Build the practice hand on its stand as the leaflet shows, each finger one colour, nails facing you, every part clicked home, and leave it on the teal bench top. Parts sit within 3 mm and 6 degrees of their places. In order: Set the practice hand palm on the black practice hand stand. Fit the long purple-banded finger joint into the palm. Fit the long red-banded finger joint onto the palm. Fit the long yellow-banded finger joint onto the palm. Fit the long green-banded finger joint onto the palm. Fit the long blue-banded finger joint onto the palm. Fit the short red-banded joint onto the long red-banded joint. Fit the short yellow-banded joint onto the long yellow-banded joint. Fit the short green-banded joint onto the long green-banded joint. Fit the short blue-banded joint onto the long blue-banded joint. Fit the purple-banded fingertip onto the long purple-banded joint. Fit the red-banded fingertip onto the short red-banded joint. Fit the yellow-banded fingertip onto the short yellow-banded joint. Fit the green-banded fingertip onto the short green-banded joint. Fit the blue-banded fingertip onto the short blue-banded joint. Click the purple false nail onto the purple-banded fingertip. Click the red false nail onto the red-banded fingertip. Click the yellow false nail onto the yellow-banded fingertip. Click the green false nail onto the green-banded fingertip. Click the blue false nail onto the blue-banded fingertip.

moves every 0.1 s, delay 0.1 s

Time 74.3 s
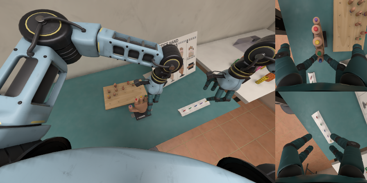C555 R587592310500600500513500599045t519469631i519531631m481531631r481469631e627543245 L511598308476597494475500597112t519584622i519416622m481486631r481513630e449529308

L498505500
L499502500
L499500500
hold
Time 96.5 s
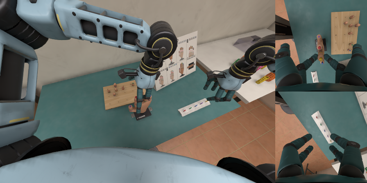C555 R587591310500600500513500599045t519469631i519531631m481531631r481469631e627543244 L500582303476597494476500597112t519584622i519416622m481485631r481514631e438516303

L498508499
L498508499
L498509499
L498510499
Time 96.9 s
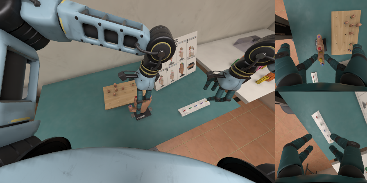C555 R587591310500600500513500599045t519469631i519531631m481531631r481469631e627543245 L500584303476597495476500597112t519584622i519416622m481485631r481514631e438517303

L498510500
L498508500
hold
hold
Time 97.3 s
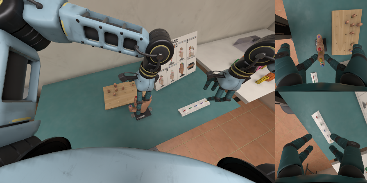C555 R587591310500600500513500599045t519469631i519531631m481531631r481469631e627543245 L500586303476597495476500597112t519584622i519416622m481485630r481514630e438517304

L498503500499500501500
L499501499
L499500499
hold
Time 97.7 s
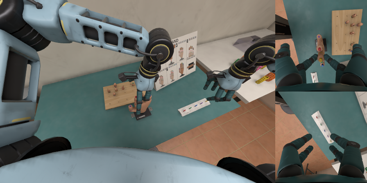C555 R587591310500600500513500599045t519469631i519531631m481531631r481469631e627543245 L500585303476597494476500597112t519584622i519416622m481485630r481514630e437517304

hold
Lm500497500r500503500
Lm500491499r500509499
Lr500507498
Lm500491499r500507498
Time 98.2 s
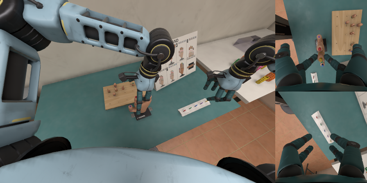C555 R587591310500600500513500599045t519469631i519531631m481531631r481469631e627543244 L500585303476597494476500597112t519584622i519416622m481482630r481517630e438517303

Lm500495501r500506501
Lm500499501r500504502
Lr500502502
Lr500500501
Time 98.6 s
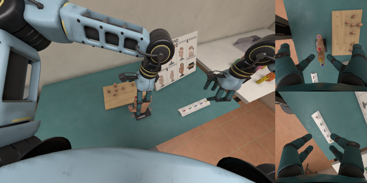C555 R587591310500600500513500599045t519469631i519531631m481531631r481469631e627543244 L500586303475597494476500597112t519584622i519416622m481475630r481525631e438517303

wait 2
L498487500
L498475503
L495469515
L492474529
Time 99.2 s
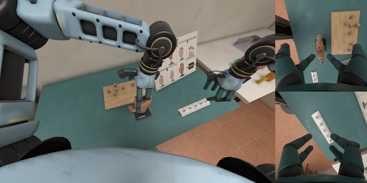C555 R587591310500600500513500599045t519469631i519531631m481531631r481469631e626543244 L499580304476597494476500597112t519584622i519416622m481476631r481524631e437516303

L487492547
L484512561
L483533567
L483546567
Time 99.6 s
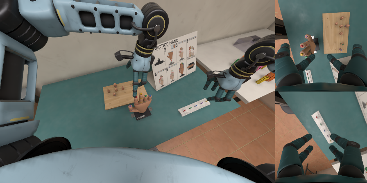C555 R587591310500600500513500599045t519469631i519531631m481531631r481469631e627543244 L495579321476597493476501597112t519584622i519416622m481476631r481524631e435517303

L483554564502501500500
L484557561
L485560556
L487562548502501500500
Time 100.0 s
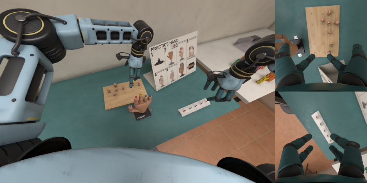C555 R587591309500600500513500599045t519469631i519531631m481531631r481469631e627543244 L490597344476597492476502597112t519584622i519416622m481476631r481524631e437529308

L491560534
L494554520
L497543508
L498532502
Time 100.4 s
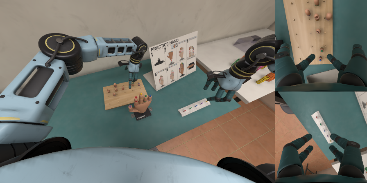C555 R587591309500600500513500599045t519469631i519531631m481531631r481469631e627543244 L486618355475597492477502597112t519584622i519416622m481476631r481524631e444542311

L499518499
hold
L500502499
hold
